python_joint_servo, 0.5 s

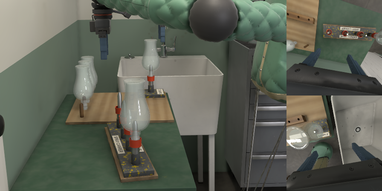R joints -7 114 7 132 -73 73 -138, 525 -439 281, 0 0 -100, 0 -100 0, 110. L joints 98 44 -88 102 -83 97 -122, 779 184 315, -1 1 -100, 1 100 1, 84. Torso joints 638. Base. Camera 706 1569 553, -4 -96 -27, -100 5 -1
right.servo_j([-0.128, 1.988, 0.120, 2.299, -1.269, 1.281, -2.406])
right.gripper.move(0.110)
left.servo_j([1.718, 0.762, -1.538, 1.780, -1.441, 1.686, -2.122])
left.gripper.move(0.084)
torso.move(0.638)
base.move(0.000, 0.000, 0.000)

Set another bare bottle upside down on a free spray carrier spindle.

right.servo_j([-0.130, 1.988, 0.119, 2.302, -1.272, 1.278, -2.403])
left.servo_j([1.693, 0.551, -1.551, 1.636, -1.466, 1.648, -2.059])
torso.move(0.640)
